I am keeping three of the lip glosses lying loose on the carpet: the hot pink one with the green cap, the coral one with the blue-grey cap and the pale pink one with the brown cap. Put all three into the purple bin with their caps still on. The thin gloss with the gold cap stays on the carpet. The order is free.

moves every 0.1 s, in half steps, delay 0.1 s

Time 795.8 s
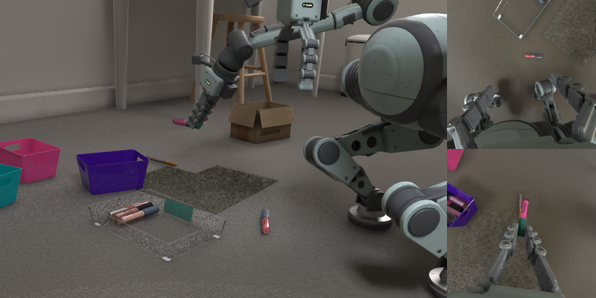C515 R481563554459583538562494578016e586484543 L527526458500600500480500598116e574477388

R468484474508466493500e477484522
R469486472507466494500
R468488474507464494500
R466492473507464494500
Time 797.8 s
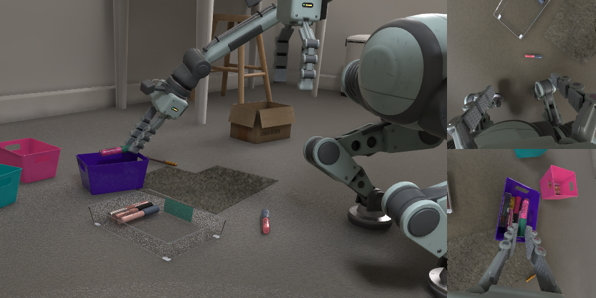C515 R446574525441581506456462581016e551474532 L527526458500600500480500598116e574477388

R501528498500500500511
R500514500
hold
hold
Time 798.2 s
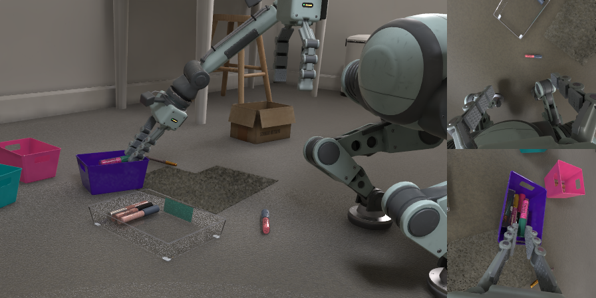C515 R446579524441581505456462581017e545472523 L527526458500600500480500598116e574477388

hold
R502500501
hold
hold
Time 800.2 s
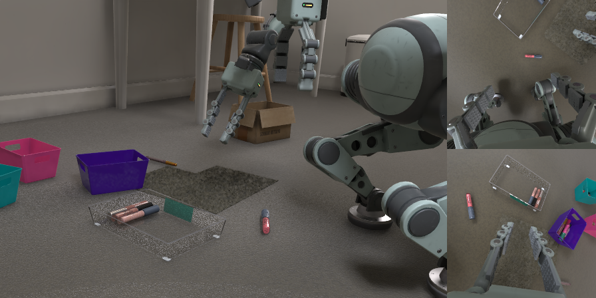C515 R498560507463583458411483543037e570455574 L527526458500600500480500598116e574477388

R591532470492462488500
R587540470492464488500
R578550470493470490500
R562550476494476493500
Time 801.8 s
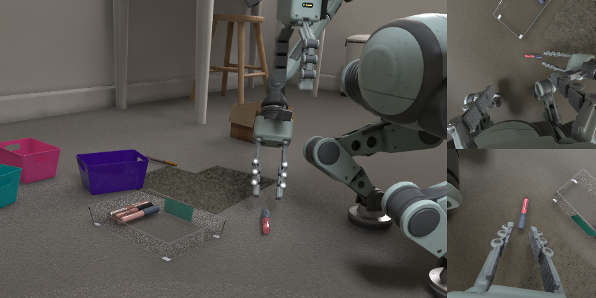C515 R525587489493582443400496506036e572470559 L527526458500600500480500598116e574477388

R498534477
R499524484
R499512493
hold
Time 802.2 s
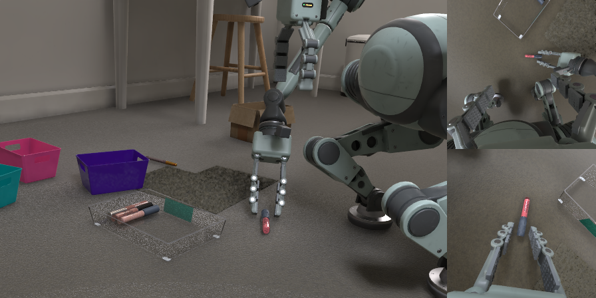C515 R524594485493582443400496506036e571477550 L527526458500600500480500598116e574477388

hold
R500502500499500502476
hold
R500502500502500501500
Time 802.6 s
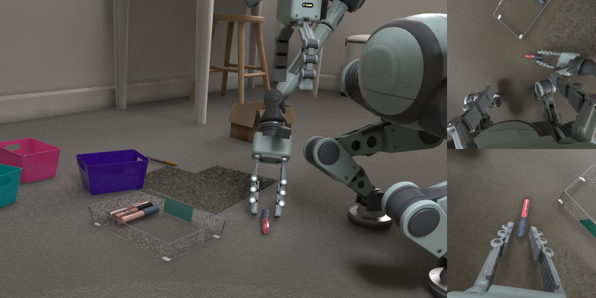C515 R524594485493581442400495506036e572477549 L527526458500600500480500598116e574477388

hold
hold
R493500501499500502500
hold
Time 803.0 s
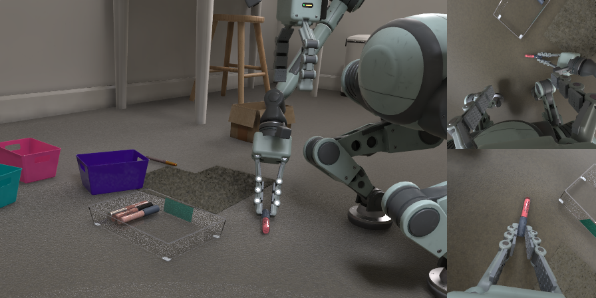C515 R524594485493582443400495506017e571477550 L527526458500600500479500598116e574477388

hold
R500498500500500500494
R500486500
R500470500
R500450500e483464545
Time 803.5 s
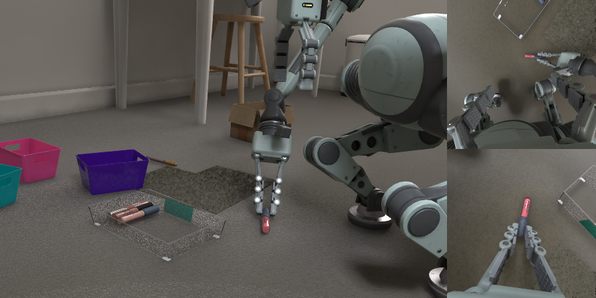C515 R524593485493582443400495505016e571476551 L527526458500600500480500598116e574477388

R500438500e478454552
R499438502
R501446498
R501458498
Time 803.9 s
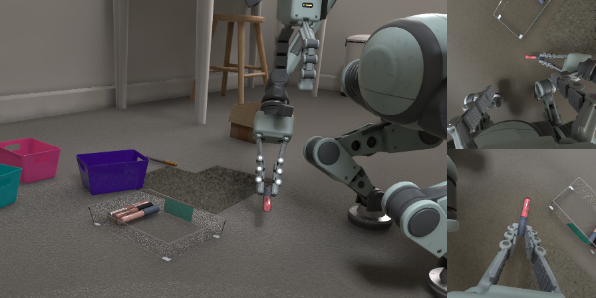C515 R524581485492582443400495506016e567467561 L527526458500600500480500598116e574477388

R500472500
R500486500
hold
hold
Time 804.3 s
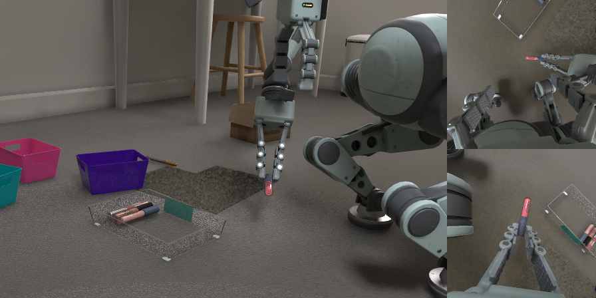C515 R524574485493582443400495505016e566463565 L527526458500600500480500598116e574477388

R501500498
hold
R497498501500502500500
R485484508501506503500
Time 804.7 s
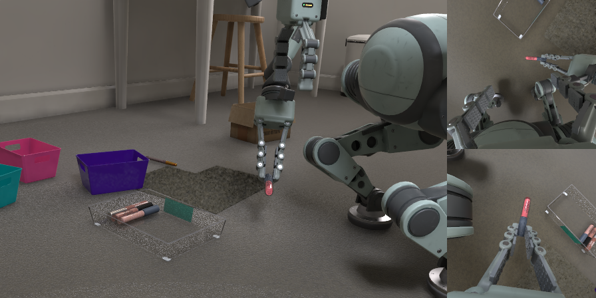C515 R524574485493582443400495506016e566463565 L527526458500600500480500598116e574477388

R467468518502512505500
R444458531504522506500
R425452538503530508500
R419456542504534511500
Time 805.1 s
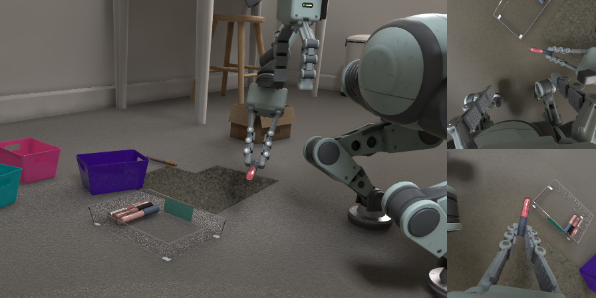C515 R514567490482583446402491518016e565458569 L527526458500600500480500598116e574477388

R418466544507536510500
R418476544508536510500
R416484543508538510500
R416490543509538509500
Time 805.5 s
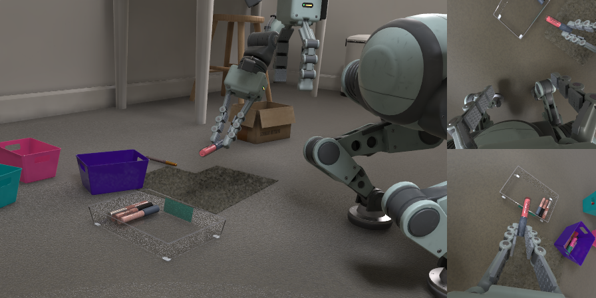C515 R496560499463583458411482542016e567456571 L527526458500600500479500598116e574477388

R418494544509538509500
R416498543510538507500
R414502544512536508500
R411508545512536508500
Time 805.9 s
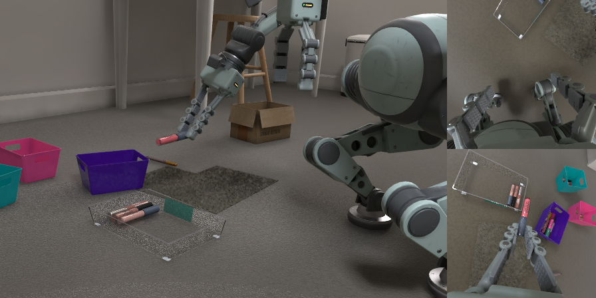C515 R477558508449583476428474564016e570464566 L527526458500600500480500598116e574477388

R408514546511536505500
R406524545511534505500
R413534541509528504500
R429544533506516501500
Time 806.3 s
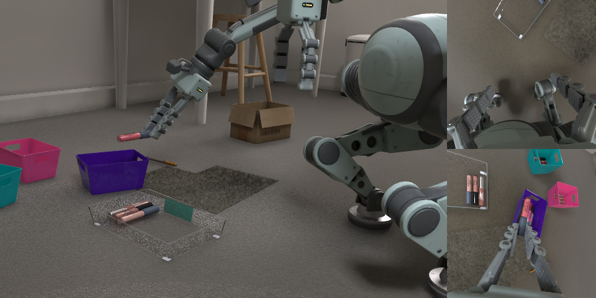C515 R457563519442581497447466578016e563472552 L527526458500600500480500598116e574477388

R446550526
R466554515502502501500
R483552508
R493542501
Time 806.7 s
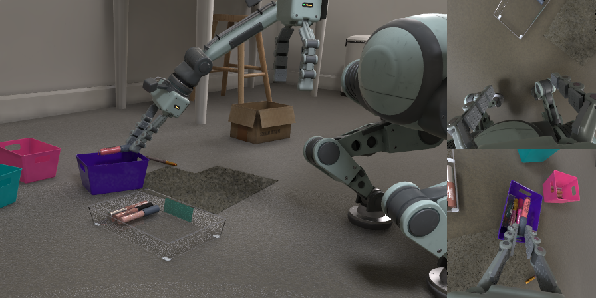C515 R447573524442581501451464580016e551472536 L527526458500600500479500598116e574477388

R497530501500500500511
hold
R499504502
hold
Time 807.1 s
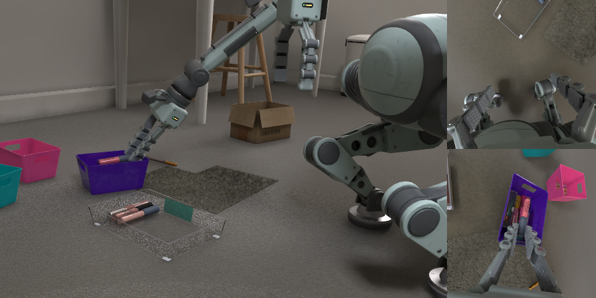C515 R446579524441581501451464580016e545472526 L527526458500600500480500598116e574477388

hold
hold
hold
hold
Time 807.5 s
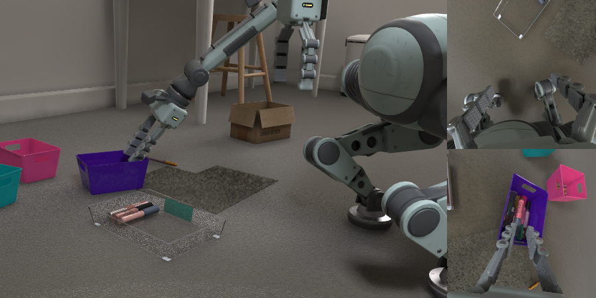C515 R446579524442581501452464580027e544471525 L527526458500600500480500598116e574477388

hold
hold
R501482498
R503460499500500500540
